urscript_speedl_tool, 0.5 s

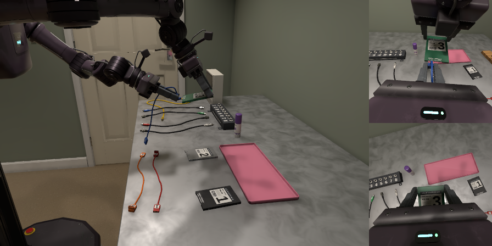R 74 212 797, 53 85 -2, -4 0 -100, 69. L -35 238 819, 90 44 -5, -5 -1 -100, 14. Camera 432, -1 38 93, 100 1 0

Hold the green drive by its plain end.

speedl(in_tool([-0.001, -0.001, 0.000, 0.00, 0.00, 0.00]), a=5) # right
rq_move(117) # right
speedl(in_tool([0.010, 0.000, 0.012, 0.00, -0.02, 0.00]), a=5) # left
rq_move(255) # left
